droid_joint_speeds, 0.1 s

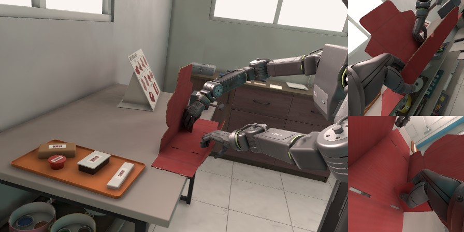R joints 71 36 -95 85 81 -27 -29, 581 -68 827, 30 2 -95, 29 95 11, 0, tips 15 30 101, 17 40 105, 3 35 104, -9 33 100, -19 38 91. L joints 45 66 -84 126 -12 -33 80, 451 152 845, 37 -22 -90, -79 45 -43, 40, tips 12 -13 105, 17 -65 105, 3 -66 105, -10 -66 102, -23 -68 91. Torso joints 710. Base. Camera 407 1018 1261, 21 -92 -34, -96 -26 12

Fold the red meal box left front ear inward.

[0.00, 0.00, 0.00, 0.00, 0.00, 0.00, 0.00, 1.00, 0.000, 0.000, 0.000, 0.000, 0.000, 0.000, 0.000, 0.000, 0.000, 0.000, 0.000, 0.000, 0.000, 0.000, 0.000, 0.17, -0.03, 0.00, -0.23, 0.23, 0.33, -0.07, 0.41, 0.008, 0.059, -0.010, 0.000, -0.059, 0.000, 0.000, -0.059, 0.000, 0.000, -0.054, 0.000, 0.000, -0.060, 0.000, 0.000, 0.000, 0.000, 0.00]
